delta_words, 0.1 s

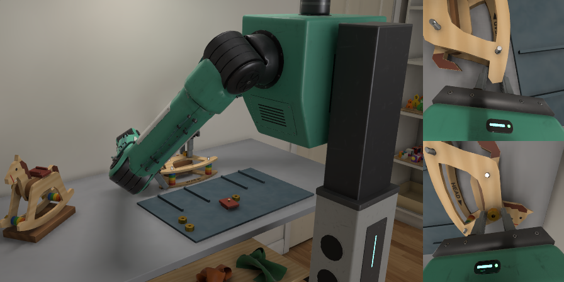R -89 590 1685, 0 100 0, -67 0 75, 35. L -163 656 1526, 51 83 21, 38 0 -92, 26. Base. Camera 673, 1 31 95, 100 -2 0

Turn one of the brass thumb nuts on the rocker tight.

R down 1 ccw 30 L right 0 B500500500
